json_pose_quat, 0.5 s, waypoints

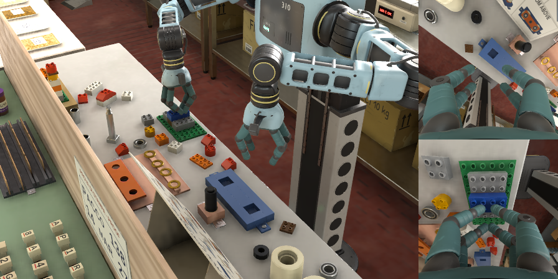R 369 -136 62, 1 20 -98, -100 1 0, 8, tips 18 -12 129, 19 12 129, -19 6 128, -19 -6 127. L 387 323 193, 0 0 -100, 64 -76 0, 44, tips 19 30 131, 19 -30 131, -19 -30 131, -19 30 131. Base. Camera 954 1110 899, -39 -72 -57, -87 49 -2
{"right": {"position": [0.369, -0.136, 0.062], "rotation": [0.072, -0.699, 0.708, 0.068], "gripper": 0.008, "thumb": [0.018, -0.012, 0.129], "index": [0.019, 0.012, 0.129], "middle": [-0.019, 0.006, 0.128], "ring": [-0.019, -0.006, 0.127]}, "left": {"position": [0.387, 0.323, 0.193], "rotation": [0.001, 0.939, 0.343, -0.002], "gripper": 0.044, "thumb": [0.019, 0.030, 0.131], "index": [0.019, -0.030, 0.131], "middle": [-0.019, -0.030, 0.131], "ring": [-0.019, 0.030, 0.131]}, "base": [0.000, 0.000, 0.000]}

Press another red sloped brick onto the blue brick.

{"right": {"position": [0.368, -0.137, 0.073], "rotation": [0.075, -0.698, 0.708, 0.073], "gripper": 0.017, "thumb": [0.018, -0.017, 0.131], "index": [0.019, 0.016, 0.131], "middle": [-0.019, 0.016, 0.131], "ring": [-0.019, -0.016, 0.131]}, "left": {"position": [0.387, 0.322, 0.194]}}
